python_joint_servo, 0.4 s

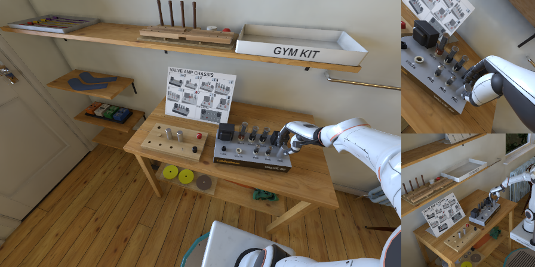R joints 18 -8 130 36 38 -81, 536 -41 127, 6 1 -100, 94 34 6, 19, tips 21 48 176, 34 88 178, 9 89 178, -14 61 79, -31 59 72. Torso joints 434. Base. Head 19 47. Camera 16 182 680, 64 22 -73, 32 -95 0
arm.servo_j([0.310, -0.145, 2.262, 0.632, 0.664, -1.420])
arm.gripper.move(0.019)
arm.move_thumb(0.021, 0.048, 0.176)
arm.move_index(0.034, 0.088, 0.178)
arm.move_middle(0.009, 0.089, 0.178)
arm.move_ring(-0.014, 0.061, 0.079)
arm.move_little(-0.031, 0.059, 0.072)
torso.move(0.434)
base.move(0.000, 0.000, 0.000)
head.move(0.329, 0.824)

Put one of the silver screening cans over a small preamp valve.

arm.servo_j([0.310, -0.120, 2.282, 0.694, 0.629, -1.472])
arm.gripper.move(0.004)
arm.move_thumb(0.023, 0.077, 0.166)
arm.move_index(0.032, 0.074, 0.173)
arm.move_middle(0.008, 0.073, 0.171)
arm.move_ring(-0.014, 0.062, 0.079)
head.move(0.328, 0.824)
